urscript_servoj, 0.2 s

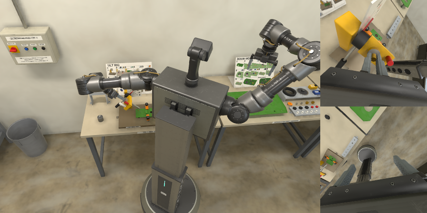R joints -23 146 57 111 -83 52 154, 407 -284 652, 0 0 -100, 0 -100 0, 110. L joints 102 124 -126 98 -56 35 41, 170 565 220, 41 -58 -70, -51 -79 35, 15. Torso joints 917. Base. Camera -748 -230 1341, 63 32 -71, 47 -88 3
servoj([-0.4059, 2.5569, 0.9979, 1.9293, -1.4521, 0.9142, 2.6850]) # right
rq_move(0) # right
servoj([1.7716, 2.1594, -2.2060, 1.7106, -0.9804, 0.6061, 0.7133]) # left
rq_move(221) # left
set_torso([0.917])
set_base([0.000, 0.000, 0.0000])

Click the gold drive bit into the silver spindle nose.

servoj([-0.4076, 2.5585, 0.9950, 1.9244, -1.4529, 0.9138, 2.6798]) # right
servoj([1.7759, 2.1584, -2.2113, 1.7162, -0.9783, 0.6008, 0.7196]) # left
rq_move(236) # left
set_base([0.000, 0.000, 0.0001])
